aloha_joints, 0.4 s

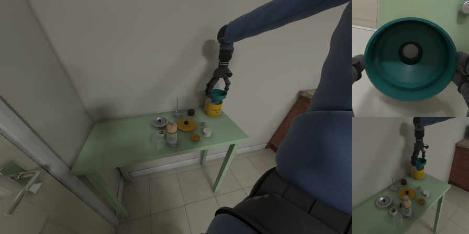R joints -20 133 2 94 -62 38 32, 671 -696 1050, 0 0 -100, 17 99 0, 127, tips 0 -75 177, 15 74 178, -15 74 178. Torso joints 570. Base. Camera 131 -51 1402, 71 -40 -59, -49 -87 0
[-0.356, 2.329, 0.037, 1.638, -1.086, 0.669, 0.567, 0.83, 0.000, -0.075, 0.177, 0.015, 0.074, 0.178, -0.015, 0.074, 0.178, 0.570, 0.000, 0.000, 0.000]

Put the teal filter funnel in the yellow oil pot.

[-0.419, 2.299, 0.056, 1.631, -1.040, 0.614, 0.590, 0.73, 0.000, -0.070, 0.178, 0.015, 0.069, 0.179, -0.015, 0.070, 0.179, 0.570, 0.000, 0.000, 0.000]
